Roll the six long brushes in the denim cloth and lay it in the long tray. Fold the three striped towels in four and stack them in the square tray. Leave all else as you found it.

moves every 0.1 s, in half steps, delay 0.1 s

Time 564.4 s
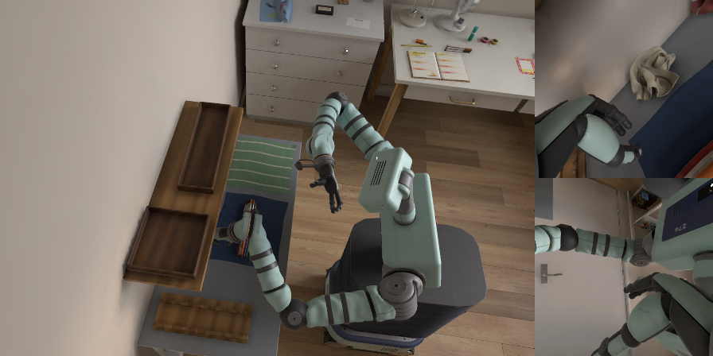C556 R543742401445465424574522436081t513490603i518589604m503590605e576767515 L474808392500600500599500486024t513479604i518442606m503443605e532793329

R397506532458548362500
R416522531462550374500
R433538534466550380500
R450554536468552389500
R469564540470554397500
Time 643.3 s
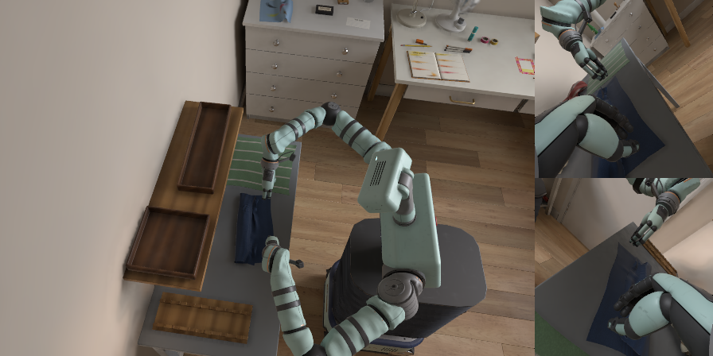C556 R513812443500600500478500403012t513527605i518551605m504552605e572776513 L516812384500600500513500401012t512473605i518448605m504449606e543786296

R503508499t500498500i500503500m500502500 L505508503t500503500i500497501m500497500
R503520499500498500500t500493500i500507500m500507500 L508518507498500499500t500507500i500493501m500493500
R502526497i500507500 L510524508
R502528497 L510528508498502499500i500496500
R504528497 L507528504
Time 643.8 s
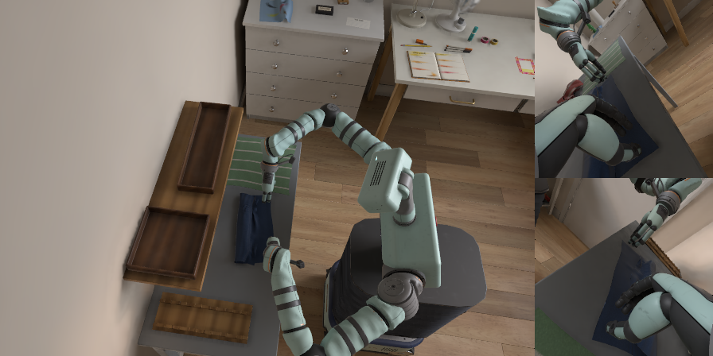C556 R513817443500600500478500402023t513522605i518557605m504557605e571778512 L517816386500600499513499401023t512478605i518442606m504443606e543788296

R503524499e497510496 L504522500
R503512499 L503512499
hold
hold
hold
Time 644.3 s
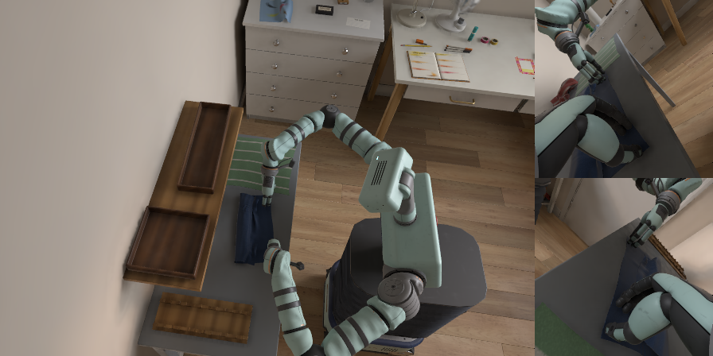C556 R513821443500600500478500402025t513520605i518558605m504559605e572780513 L518821386501600499512499401025t512479605i518442606m504442606e544791296

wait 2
L502498501
R503500499 L502500501
L503502499
L503504499
R500502500 L501504498
L501506498
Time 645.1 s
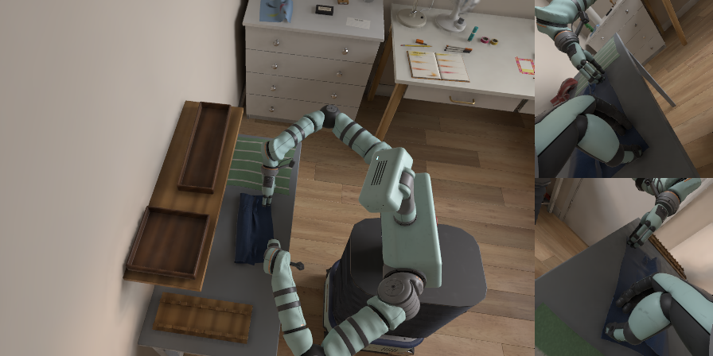C556 R513821443500600500478500402025t513520605i518558605m504558605e572780513 L518821386500600499512499401025t512479605i518442605m504442605e544791296

Rt500500499
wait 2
Li500499500
L501504498497500501500t501500500
Rm500499500
Rt500505499i500497499m500498499
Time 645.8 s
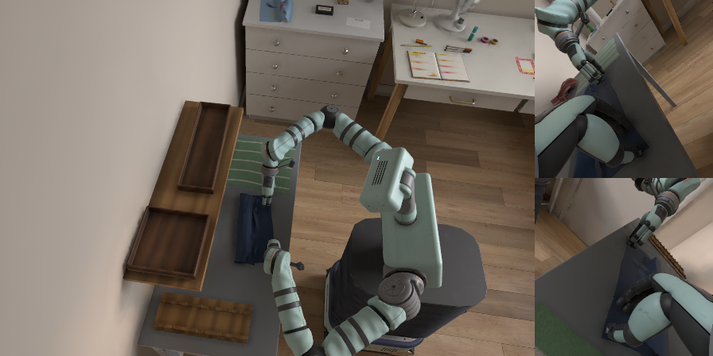C556 R513821443500600499478499402025t513520604i518558605m504558605e572780512 L518822386500600499512499401025t512480605i518442605m504442605e544792297

R501500498t501510499i500493499m500496499 Lt500495500i500504500m500505500
R500500496t501512498i499492498m500496499 L501504503
R501500494m500496499 L500504504t500495500m500505500
R501502494t500507498i500493498m500496499 L501506503t500495500i500505500m500505500
R499500493t500505499i500495499 L501504503t500495500i500504500m500505500
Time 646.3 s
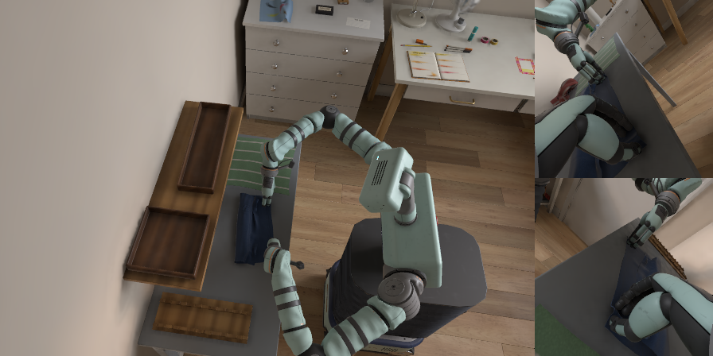C556 R513821442500600499478499402010t514531602i517552604m504554604e571780512 L518822387500600499512499401018t513476605i518445605m504446605e543792297

R499500493m500497500 L500504504t500495500i500504500m500505500
R500500496i500497499 L500504504t500495500i500505500m500505500
R500500496t500503499i500497500m500498500 L502506505t500494500i500504500m500505500
R498502495i500497500m500498500 Lt500494500i500504500m500505500
R500502496i500497500 L502504501i500505500m500505500
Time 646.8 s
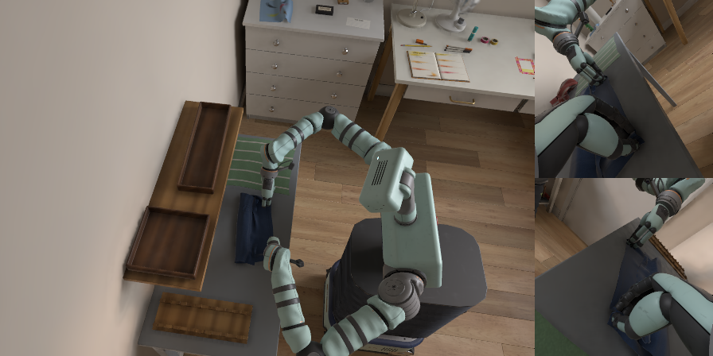C556 R512822440500600500478500402001t513534602i517547603m504549603e570780511 L518822389500600498512498401007t512471605i518451605m504452605e542792299

Rt501504499i500497500 Lt501498499i500505500m500506500
Rt501505498m500498500 Li500506500m500506500
Ri500497499 Li500507499m500502499
Rt501506498 Li500507498m500500499
Ri500496499 Lt501495499i499503499m500502499
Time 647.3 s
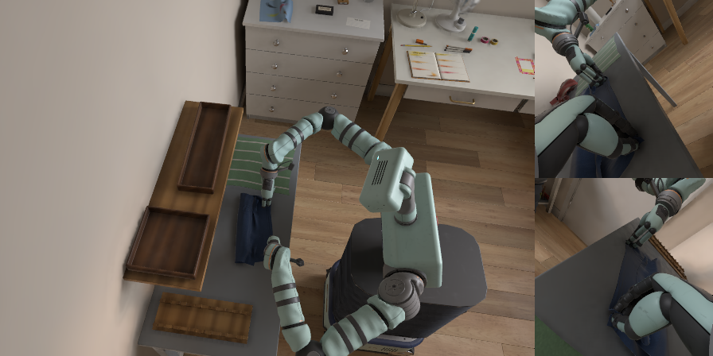C556 R512822440500600499478499402001t513533602i518546603m504548604e570781511 L518821389500600498512498401001t512470605i518457606m503457606e542792299

Lt501490497i499505498m500505499
Lt502485495i499507497m500506498
R500498500t500507498m500498500 L499498497t502483494i499509496m501507497
R497492501498500499500 L495488497503500499500
R495480502 L492472498505500498500
R492468502497500501500t501507498i499495498m500498499 L489458499507502499500
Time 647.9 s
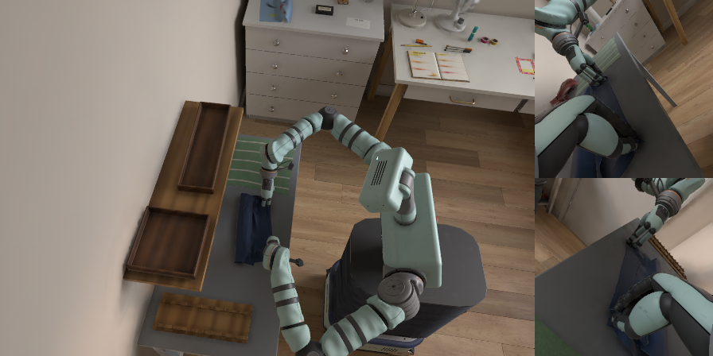C556 R512821440500600499478499402000t513534602i518546604m504547604e570781511 L517821389500600499512499401000t512470605i518459605m504458605e542791299

R492466502495500502500 L485454498508502502500
R489472503492500502500i499494498 L478458499512502502500
R485476506489502503500 L472462501513504501500
R484480505487500502500m500497499 L470464501513504501500
R482482504487500502500t501507498 L468468500515504502500
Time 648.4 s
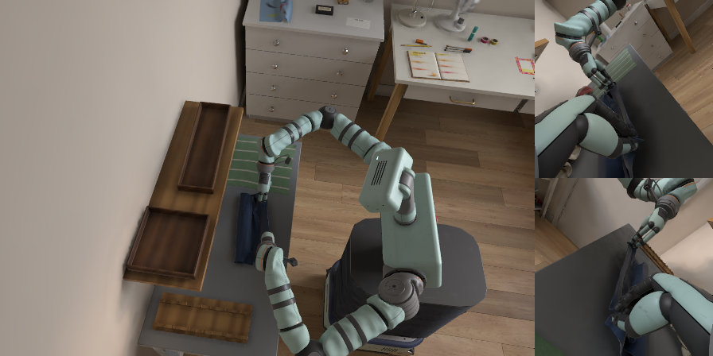C556 R508814441499600493478493403000t513534602i517546604m504547604e570779511 L511810389500600508510508401000t512470605i518459605m504459605e542789299

R482484504487500502500 L463472500515504502500
R479486504487500502500t501508497 L461480501516504500500
R477488504486500501500i500493498 L458486502515504497500
R477492504485500498500 L455494503515504497500
R477496505486498497500 L454500504515504497500
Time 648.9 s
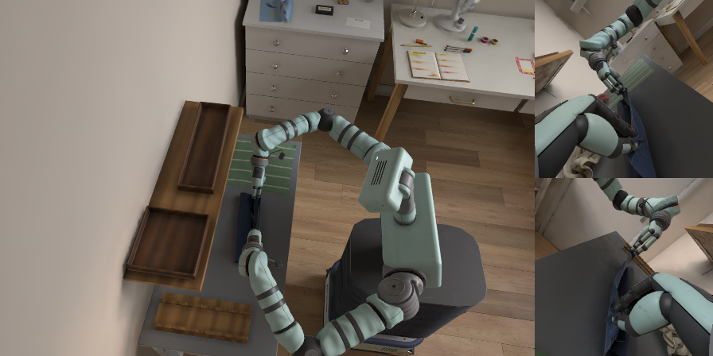C556 R502810442497598480478480404000t513535603i517547605m503547604e568782509 L500804390501597523506522403000t512470605i518459605m504459605e540791303

R475500504486498497500m500497499 L455506503515506494500
R475500504489498496500i499493497 L457512504513506493500
R476502503492498493500 L460518503510506494500
R478504502492498493500m500497499 L464524503508506493500
R478508502492498493500t501509497 L466528504507508492500
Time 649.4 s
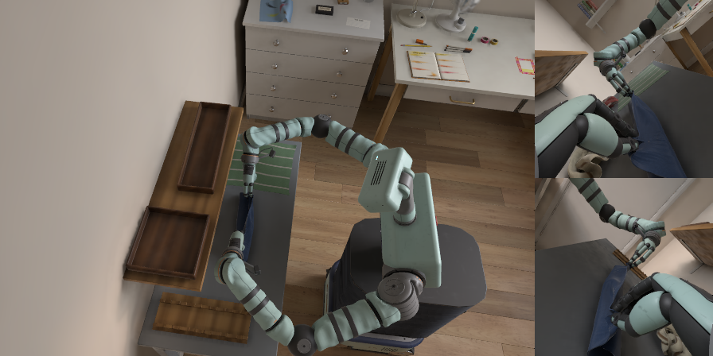C556 R495811443503595469479470407000t513534603i517546605m503546604e564786504 L488807391509593534502534406000t512470605i518459605m504459605e537795312

R480512503494496490500e469520460 L470534504503508490500
R483512502495496488500e470518458 L477534504501506489500
R487510502496498491500e476514461 L486528501500506491500
R495504502498498495500e482508470 L493514501498504495500
Ri500492497m501496498 L502504501
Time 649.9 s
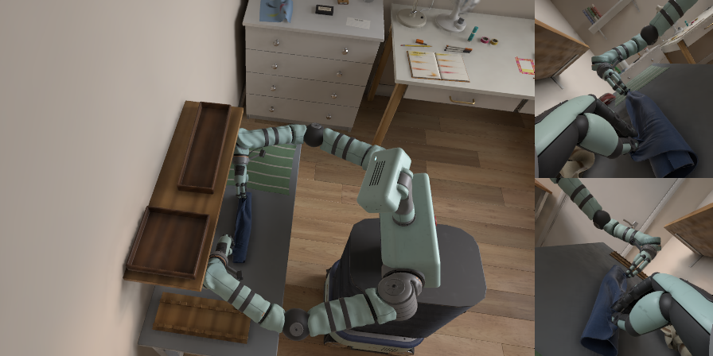C556 R489814443513592463479466408000t513535603i517546605m503546605e557790495 L480816393521591537499538408000t512470605i518459605m504459605e533796325

R504498497
hold
hold
hold
hold
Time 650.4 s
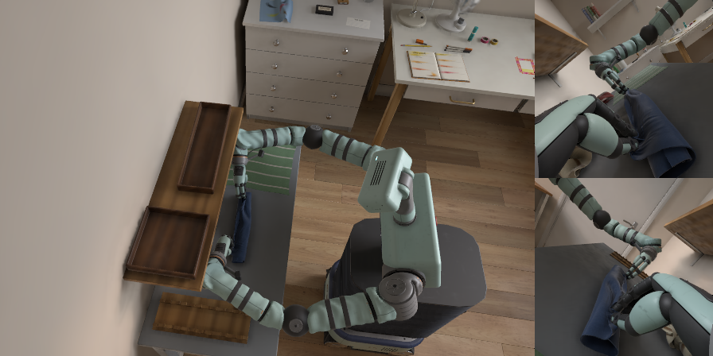C556 R489814443513592463479466408000t514535603i518546605m504546605e557790495 L480817393521591536499537407000t512470605i518459605m504459605e533796325

hold
hold
R497500501498500499500 L501498498502500497500
R492502502497500496500 L499500497501502494500
R489502503498502495500e480506466 L498502499499502493500
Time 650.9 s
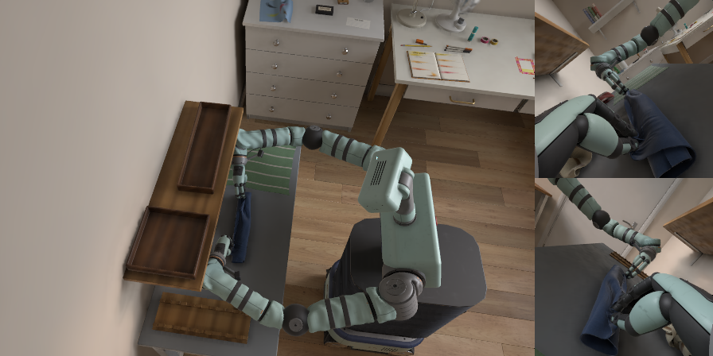C556 R488815443514592462479466409000t514535603i518546605m504546605e556790494 L480817393523590537500538407000t512470605i518459605m504459605e533796326

R489504503499502493500e479506463 L500504500499502493500
R489504503e479502463 L500502500501502494500
R492502502500500496500e481500464 L501500498500500496500e496498532
R498500499 L503498499499500497500
hold
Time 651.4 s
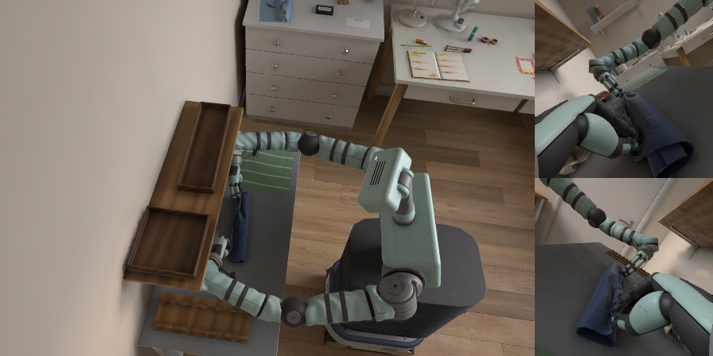C556 R485816444519590461476466409000t514535603i518546605m504546605e553791487 L478818393529589536500538407000t512470605i518459605m504459605e532795331

L505498498
hold
hold
hold
Rt500507498i499494498m500498499 Lt502485495i499506497m499503498
Rt500499500i499501499m500503500 Lt501495498i500495501m499495500
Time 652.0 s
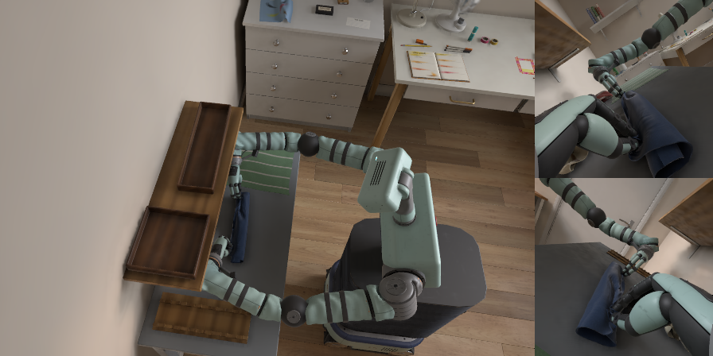C556 R485816444519590462476466409000t514535603i518546605m504546605e552791487 L479819393529589536500538407000t512470605i518459605m504459605e532795332

Rt499490501i500509500m499509500 Lt501505499i500487501m499486500
Rt499486501i500511500m500511500 Lt501509500i500484501m500484500
Rt499487502i500510501 Lt501511500i500483500m500487500
Rt500493501m500505501 Lt500507500i500491499m500494500
Lt500503500i500497499
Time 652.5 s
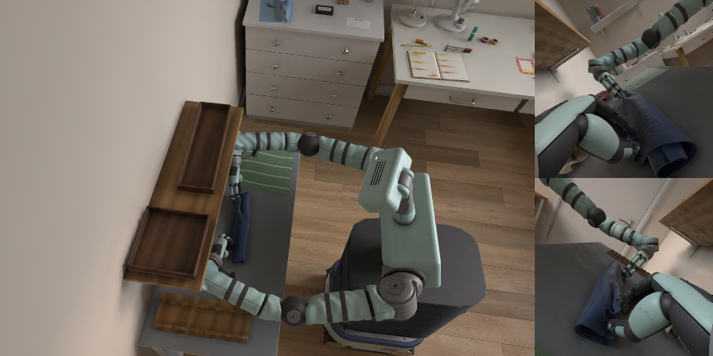C556 R485816444519590462476466409020t513524604i518556605m504556605e552791487 L479819393529589536500538407019t513476604i518445606m503444605e532795332

hold
hold
hold
R502498501501504503500 L501496498499498502500
R495498504502508505500 L496494495499496506500
R494496506502510508500 L494492494500492509500
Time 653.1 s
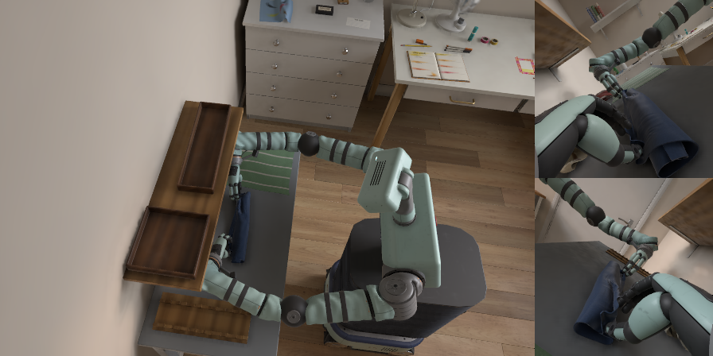C556 R484817445517591462475466409024t513521605i517558605m504558606e553791487 L478818392528589536501537407025t513480604i518442605m503442605e532795332

R494496506503514511500e509516509 L493492496498486512500
R494494506504516514500e512520516 L495490497495482513500
R495490504504518514500 L495488497494482515500
R496488503503518511500 L496486495497482514500
R500484504501518510500 L498482495500482512500
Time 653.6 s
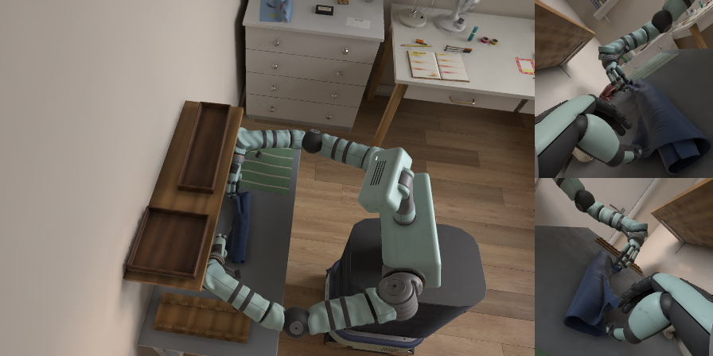C556 R481816446502593463466466412024t513521605i517558605m504558606e557794493 L475817392512593535510534406025t513480604i518442605m503442605e534797324

R504482505500520512500 L501480494503480511500
R507480504499520511500 L504478493503478511500
R508480502499520511500 L507476492504480509500
R506478501500522512500 L507476492504480509500
R505478503500520509500 L506480494504480509500
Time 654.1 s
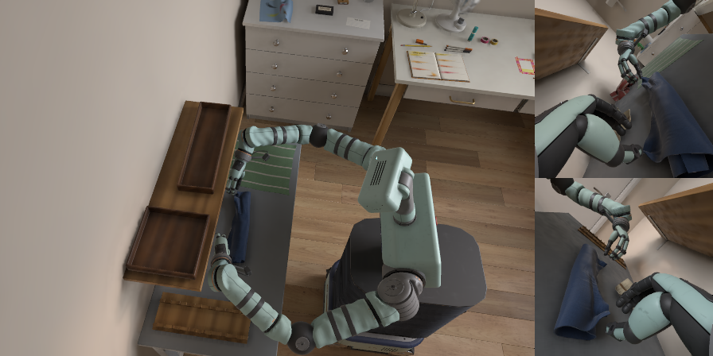C556 R481811448486593465453463420024t513521605i517558605m504558606e564796502 L474812390496593538524538410025t513480604i518442605m503442605e537800314

R505482503500518509500 L503480495502482508500
R506486501501512507500 L503486495502488505500
L504492497
L503496499501498503500
hold
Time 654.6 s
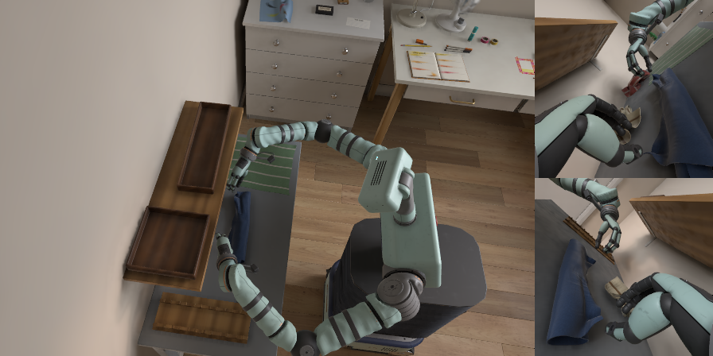C556 R482808448477592467447460426024t513521605i517558605m504558606e568795507 L474809389486591538532541414025t513480604i518442605m503442605e540800308

hold
hold
R504496497500504500500t500495500i500504500m500504500 L504496500498496499500t500505500i500495500m500494500
R505496496501510498500t500489500i500510500m500510500 L508494502497490496500t500511500i500489500m500489500
R507492495503516495500t500484500i500515500m500515500 L511492501496484495500t500516500i500484500m500484500
R509490491504520493500t500486500i500514500m500514500 L513492501496478495500t500515500i500485500m500485500
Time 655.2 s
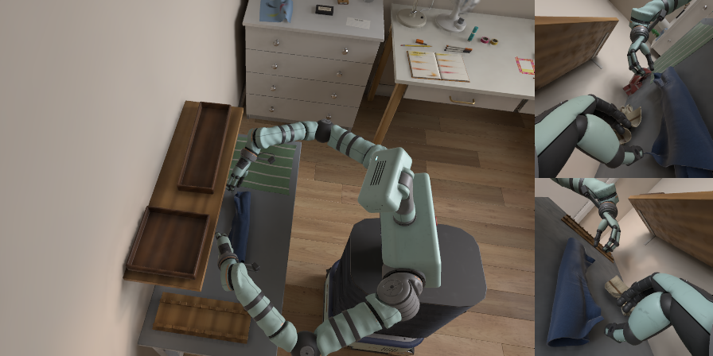C556 R482808448476592468444460427032t513517605i517562606m503562606e569795508 L475809389485592537536540415033t513483605i518438605m503438605e540800307

R510492490504524493500 L515492502494472494500
R513492489505526491500 L517492503491470491500
R513492489506528490500 L516492504491468491500
R511490488505528491500 L516492504493468492500t500501500
R511492488505528491500e491472495 L516492504493468492500
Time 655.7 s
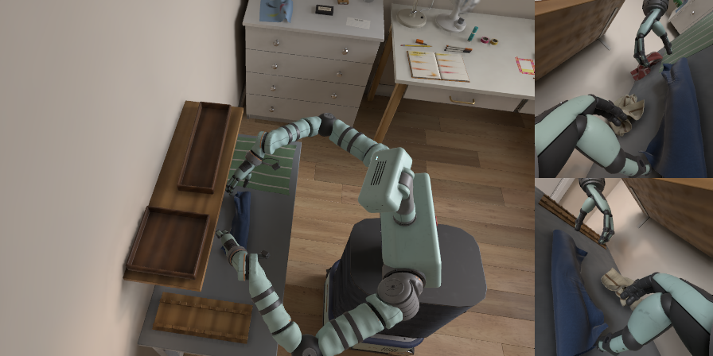C556 R484807446478595478426469441059t513504605i517575606m503575606e570788510 L478807390483595526559531425062t513498605i518423605m503423605e540794303

R511494488505528491500 L516494504493468492500
R511496488505528491500 L516496504493468492500
R510498487503528490500 L515498506494468490500
R507500488501528489500 L515498506497466489500
R509502489500528488500 L513500505497466489500
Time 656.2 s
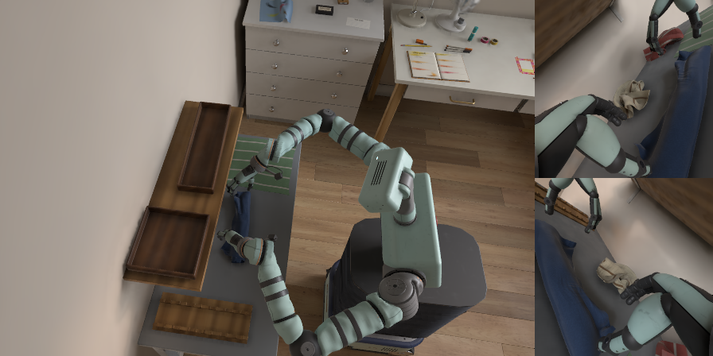C556 R487807443481597487410478462059t513503605i517575606m503575606e568782509 L482807391485598516581521445063t513498605i518423605m503423605e538788306

R510502487500528488500 L513502505498468487500
R508502486501528489500 L514504508498468487500
R508506486501528489500 L514504508498468487500
R508506486500528488500 L514504508498470487500
R507506488500524488500 L512504507497472489500
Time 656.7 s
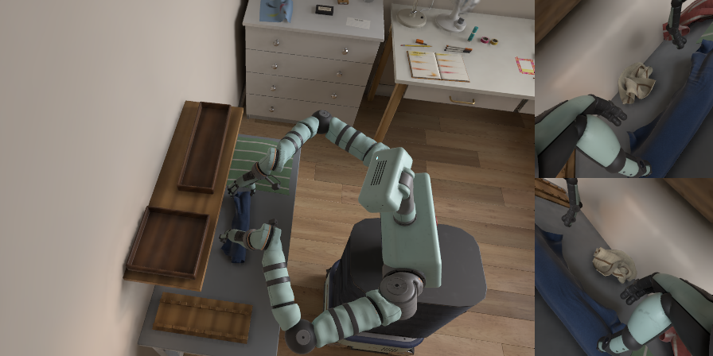C556 R488809440489599492402488487059t513503605i517575606m503575606e563779504 L485809392493599510596510473063t513498605i518423605m503423605e535784312

R508504490500522491500 L510504506498476492500
R507502492501516494500 L510502503499482493500
R504500493500510496500 L508500502498488495500
L504498500499494497500
R503496499500502500500
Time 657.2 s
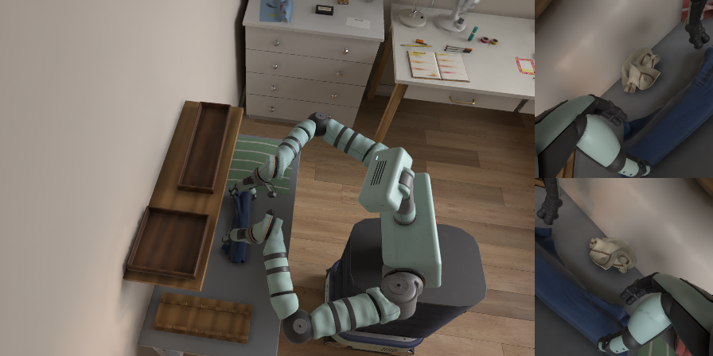C556 R490811437496600493400496505059t513503605i517575606m503575606e559777500 L487810394499600507600502493063t513498605i518423605m503423605e533781318

hold
hold
R503506499 L502506501
R503516499 L502518501
R503520499 L503524499
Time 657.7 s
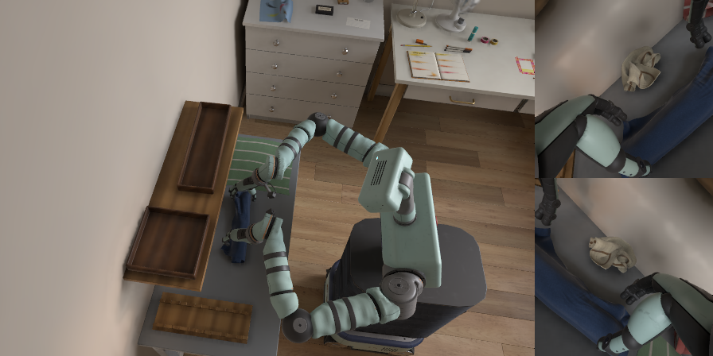C556 R490811437496600493400496506059t513503605i517575606m503575606e559777500 L487811394499600507600501493063t513498605i518423605m503423605e533781318

R503522499 L501524498
R504522497 L503524499
R505522498 L503522499
R504522500 L503518499
R503518499 L503514499
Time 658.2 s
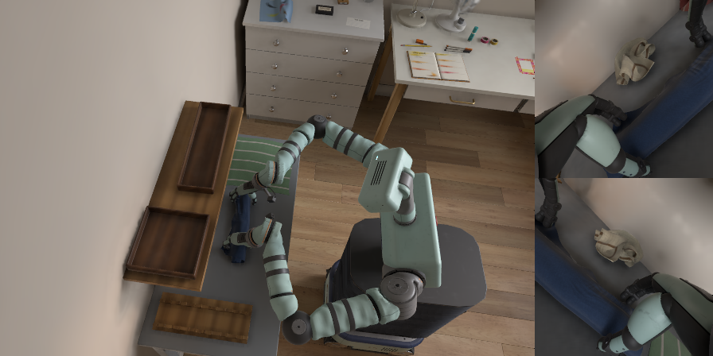C556 R490818437496600493400496506059t513503605i517575606m503575606e559781500 L487819394499600507600501493063t513498605i518423605m503423605e533786318

R503508499
R503502499 L503500499
hold
hold
Rt500504500i500496500m500494500 Lt500495500i500506500m500506500
Rt500510500i500490500m500489500 Lt500489500i500511500m500511500
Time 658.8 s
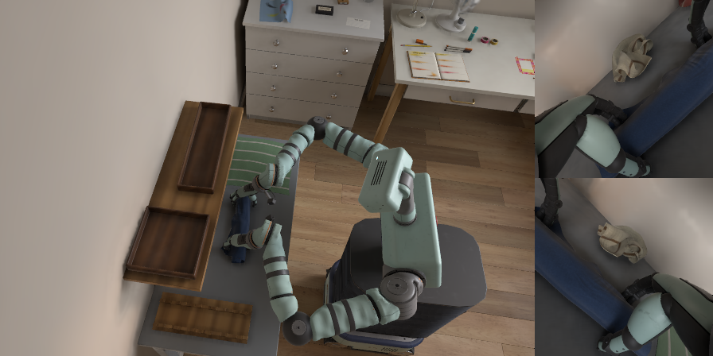C556 R490821437496600493400496506059t513503605i517575606m503575606e560783500 L487821394499600507600501493063t513498605i518423605m503423605e533787317

Rt500511500i500489500m500488500 Lt500488500i500512500m500512500
Rt500511500i500489500m500488500 Lt500489500i500512500m500512500
Rt500510500i500493500m500494500 Lt500490500i500510500m500511500
Rt500510500i500494500m500494500 Lt500494500i500505500m500505500
Rt500499500i500498500m500497499 Lt500501499i500501499m500501499
